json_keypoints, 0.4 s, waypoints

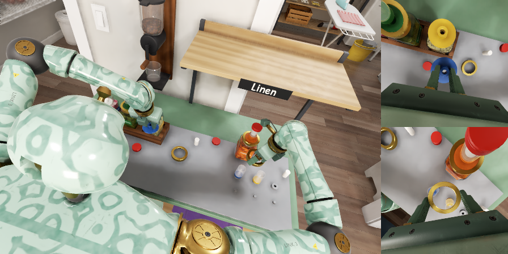R 508 -398 149, 16 20 -97, 81 -58 1, 73. L 499 43 170, 27 -2 -96, 0 -100 2, 23. Base. Camera -1 -193 802, 65 10 -75, 27 -96 11
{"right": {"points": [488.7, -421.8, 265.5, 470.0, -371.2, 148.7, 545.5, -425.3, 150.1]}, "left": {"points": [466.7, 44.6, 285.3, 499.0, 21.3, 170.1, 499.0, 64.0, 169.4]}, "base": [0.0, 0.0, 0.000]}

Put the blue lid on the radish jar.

{"right": {"points": [490.2, -365.5, 286.2, 474.6, -317.0, 169.9, 542.2, -365.1, 170.3]}, "left": {"points": [479.1, 156.0, 308.7, 510.5, 145.0, 193.0, 510.7, 165.0, 192.9]}, "base": [0.0, -0.3, 0.000]}
